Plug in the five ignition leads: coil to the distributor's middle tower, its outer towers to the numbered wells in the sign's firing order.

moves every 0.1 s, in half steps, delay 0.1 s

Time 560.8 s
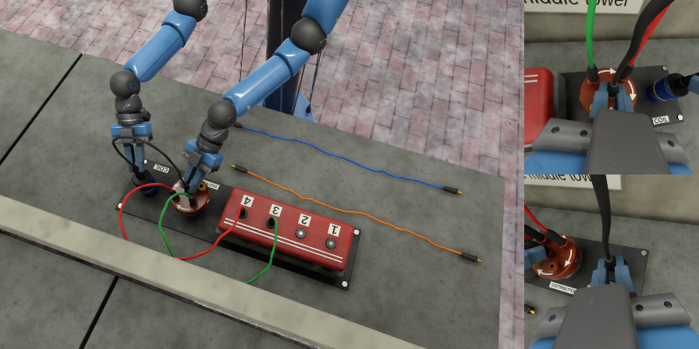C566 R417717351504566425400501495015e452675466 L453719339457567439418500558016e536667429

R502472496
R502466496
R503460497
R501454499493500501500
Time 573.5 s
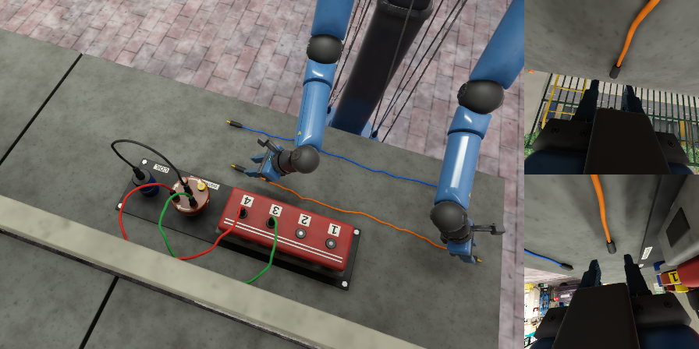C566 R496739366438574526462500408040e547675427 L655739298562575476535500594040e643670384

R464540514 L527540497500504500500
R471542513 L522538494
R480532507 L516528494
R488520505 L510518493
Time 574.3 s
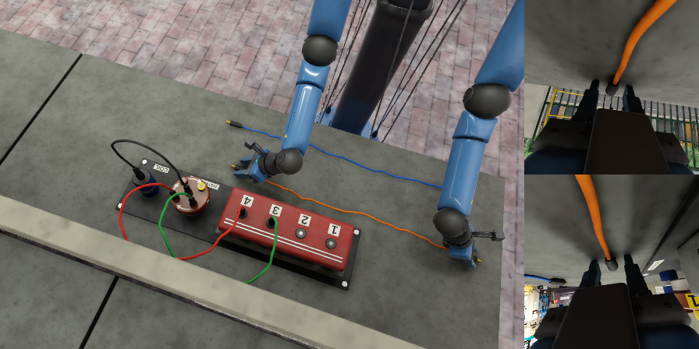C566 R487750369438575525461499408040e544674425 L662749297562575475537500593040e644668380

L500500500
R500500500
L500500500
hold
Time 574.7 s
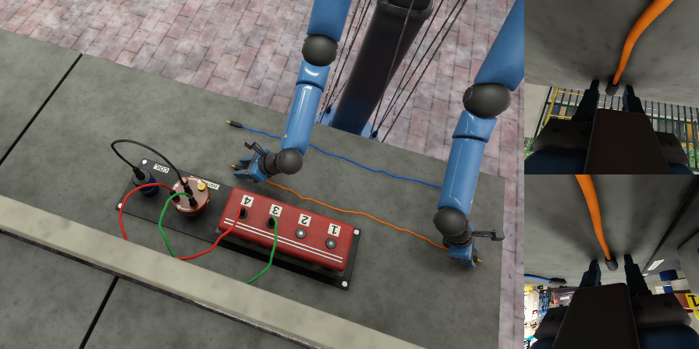C566 R487750369438575525461499408035e544674425 L662749297562575475538500592040e644668380

hold
hold
hold
hold
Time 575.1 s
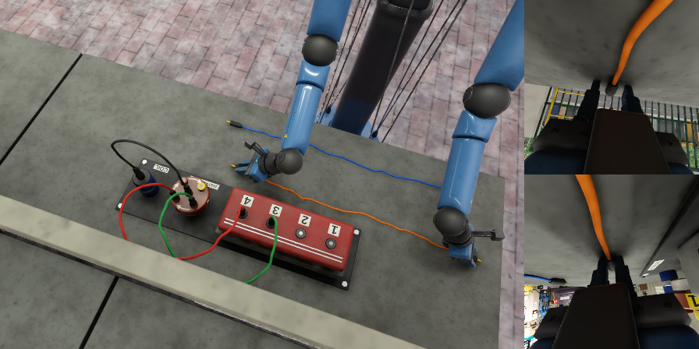C566 R487750369438575525461499408016e544674425 L662750297562575475538500592030e644668380

hold
hold
hold
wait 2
R501492501499500499500 L499490501499498501500
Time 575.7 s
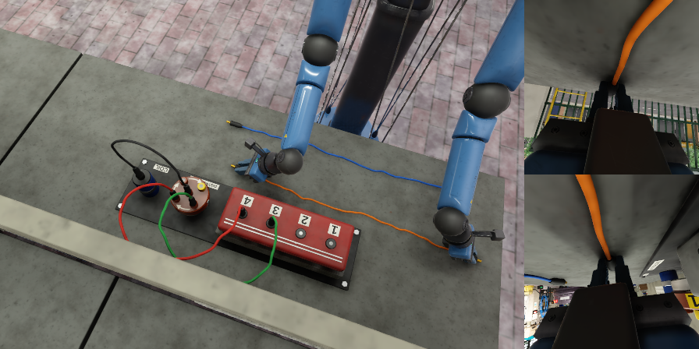C566 R487750369438575525461499408016e544674425 L662750297562575475538500592016e644668380

R500480503496502498500 L497478505498496504500
R500464508493506495500 L494462514498492510500
R502452514488510492500 L490446525496488517500
R503442521482514489500 L488440535495484521500
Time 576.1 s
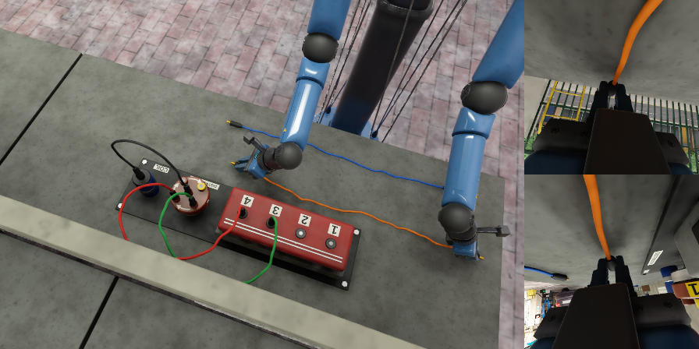C566 R487745370440577524460497409016e545676429 L661745298559577476535502594016e645671385

R504440526480518486500 L486442542494480524500
R504442526480520486500 L486444545494478527500
R504446526478520487500 L486446545494478529500
R504446529477520486500 L486448545494476529500
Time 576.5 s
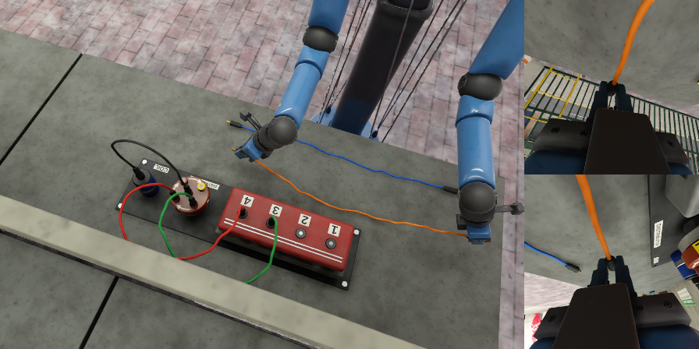C566 R488731376452586518446487417016e546678438 L657730308545587480518513597016e649676397

R504446529477520486500 L486448545494476527500
R506446527477520486500 L485446546494476527500
R504448526478520485500 L479448546496476528500
R501450526478520485500 L472450547496478528500
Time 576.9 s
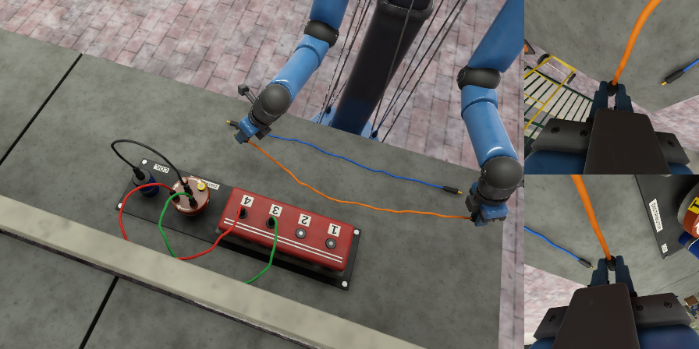C566 R490719382464593507432479429016e548680446 L654718319529594482497520598016e652678405

R500452524477520486500 L468452545494478529500
R499454523477520486500 L462454545494476529500
R499458523478520485500 L456454547494476529500
R497460521478520485500 L446456548493478528500
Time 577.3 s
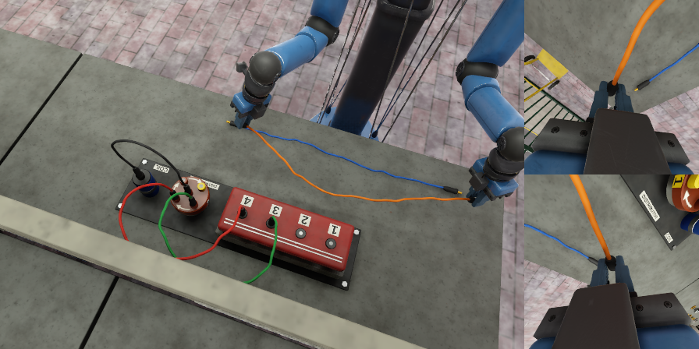C566 R490708387475597495420476445016e549680450 L646708329511598481476521595016e654680412

R496460520477520486500 L439460546493478528500
R495462518477520486500 L431462546494478529500
R495466518477520486500 L424464547494480529500
R493468517477518486500 L417466548493480531500
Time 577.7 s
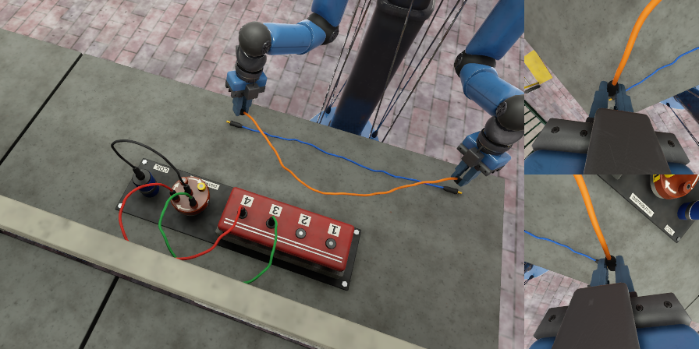C566 R489700392484597480410477463016e549680452 L632699340493597476456519588016e655680420

R492468515475518484500 L411466548493480531500
R492468515475518484500 L408468547491480529500
R491470514477520486500 L408468547491478529500
R491472514475520487500 L407468546493480531500
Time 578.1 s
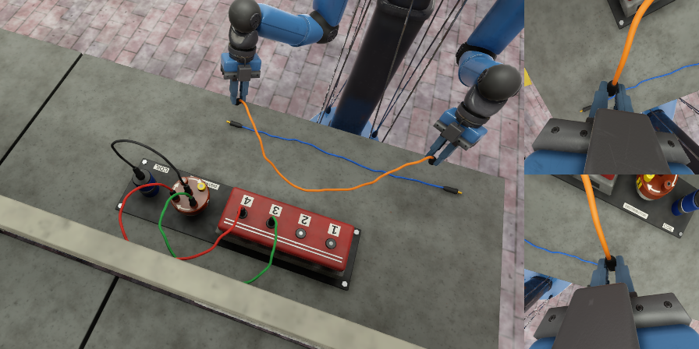C566 R487693395491593464404483480016e549680454 L613691350477592467439513579016e658680428

R489472512474518486500 L406468542493480531500
R487472504475518484500 L401472521490482531500
R482474492475518487500 L400478496487484528500
R473480467474514489500 L409488461489488521500
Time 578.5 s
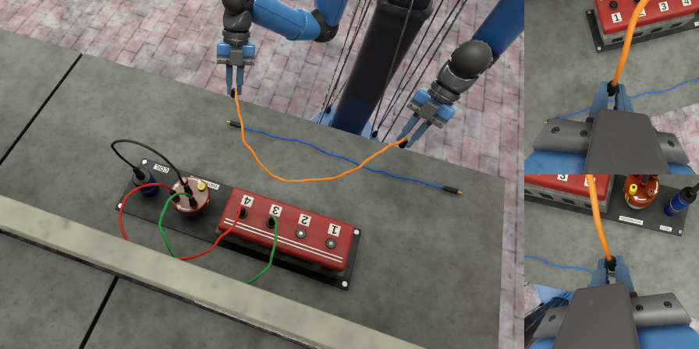C566 R485686397494585448400491497016e549680455 L592684358463582457427503568016e661680430

R465488443474512489500 L419498430489494515500
R462496421478508493500 L430504413489496512500
R462502410483502496500 L439506407490498509500
R465506407486500499500 L443510406490498507500
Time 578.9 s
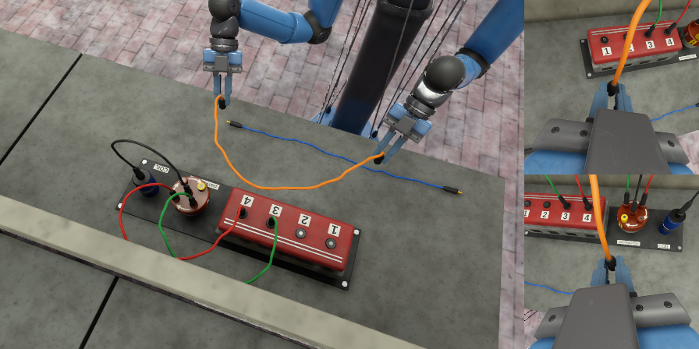C566 R477685383495575434400498505016e544680453 L575684343457575449423499564016e653680421

R467510409487500501500 L446512406490498507500
R467518412489500502500 L447518411490498507500
R468526416490500501500 L449526414490500507500
R472538421492500500500 L452538417491500505500
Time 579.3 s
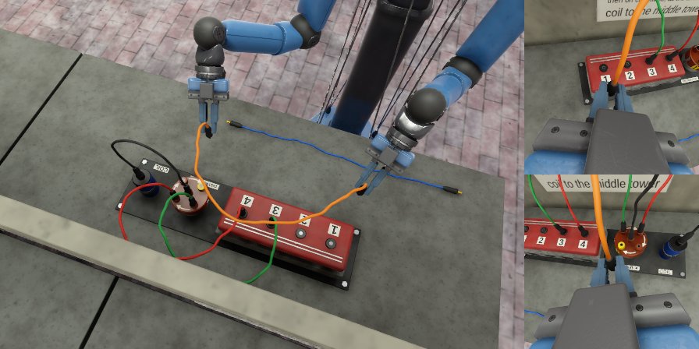C566 R469688363496569427400499505016e535678446 L563688324454569444423500564016e642678410

R474550426493500501500 L457550423493498504500
R476560438496500501500 L466562432
R483566451 L473570443
R491566465 L481570458
